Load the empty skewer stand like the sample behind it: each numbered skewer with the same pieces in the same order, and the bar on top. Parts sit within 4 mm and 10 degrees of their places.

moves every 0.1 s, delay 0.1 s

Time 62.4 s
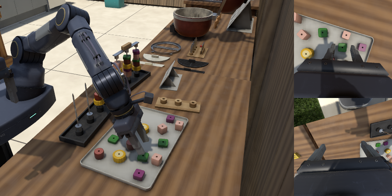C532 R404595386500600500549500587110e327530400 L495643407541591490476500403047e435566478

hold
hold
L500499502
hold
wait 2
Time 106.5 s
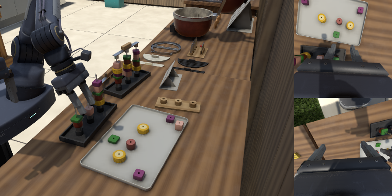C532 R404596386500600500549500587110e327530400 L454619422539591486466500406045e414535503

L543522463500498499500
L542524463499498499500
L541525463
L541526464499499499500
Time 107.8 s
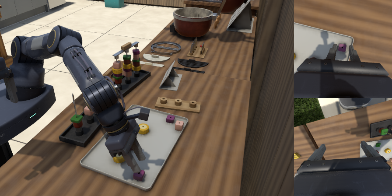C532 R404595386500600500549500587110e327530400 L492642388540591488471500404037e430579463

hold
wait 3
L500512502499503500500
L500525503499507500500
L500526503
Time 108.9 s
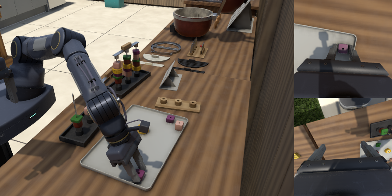C532 R404595386500600500549500587110e327530400 L492653388540591485465500406037e433581464

hold
hold
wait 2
L496486505
L492472511
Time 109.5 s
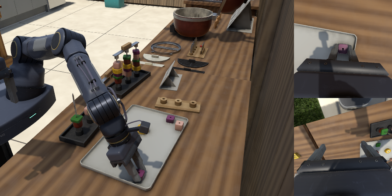C532 R404595386500600500549500587110e327530400 L492653388539591485465500406029e433581464

R499499502 L484464523
L475463535
L471465542
L469468544
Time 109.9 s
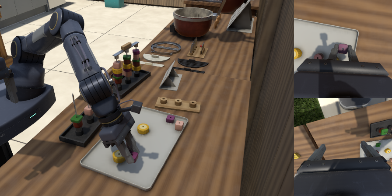C532 R404596386500600500549500587110e327530400 L486640397540590485465500406029e431564474

L468470545
L467472545
L467473546
L467474546
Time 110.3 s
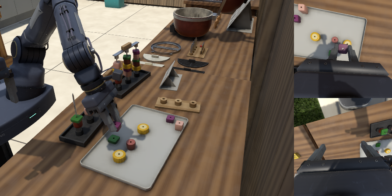C532 R404596387500600500549500587110e327530400 L473627416540590485465500406029e424545493

L467474546
L466473546
L466474546
L468476545
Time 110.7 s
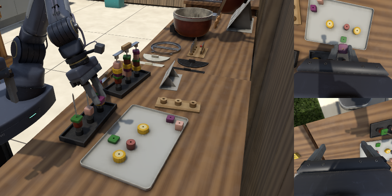C532 R404596387500600500549500587110e327530400 L459615435540590485465500406029e412533513

L471480540
L477487531
L487497518501501501500
L494504508
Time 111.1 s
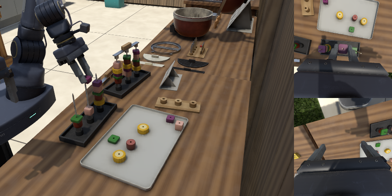C532 R404595387500600500549500587110e327530400 L447607452540590485465500406029e399529531

L498504502
hold
hold
hold
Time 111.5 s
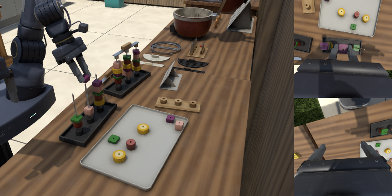C532 R404596387500600500549500587110e327530400 L446609454539591485464500407029e398529532

hold
L499500500
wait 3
L500507500
L500518500
L500532500
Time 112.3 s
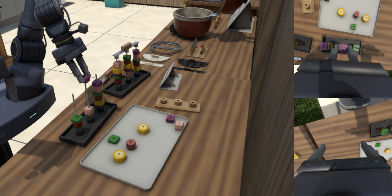C532 R404595387500600500549500587110e327530400 L446610454539591485464500407029e399529532

L499542501
L499548501
L499546501
L499532501
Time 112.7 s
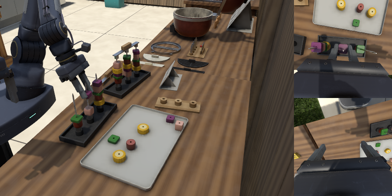C532 R404595387500600500549500587110e327530400 L446627454539591485464500407029e405530525

L499515501
L499505500
L499501500
hold
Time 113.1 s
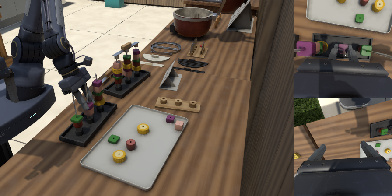C532 R404595387500600500549500587110e327530400 L446636454539591485464500407029e409531520

L499499501
hold
hold
L499499501500500500512
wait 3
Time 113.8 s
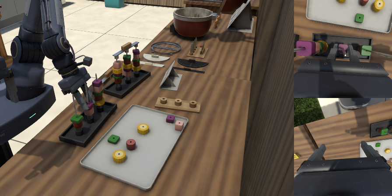C532 R404595387500600500549500587110e327530400 L446636454539591485464500407040e409531520

hold
hold
L501491500
L503475499
L512464497
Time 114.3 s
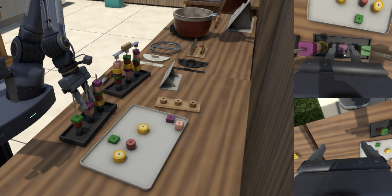C532 R404596387500600500549500587110e327530400 L446635454539591485464500407041e408531520

L526463494
L541475490500500500513
L553495486
L559512485
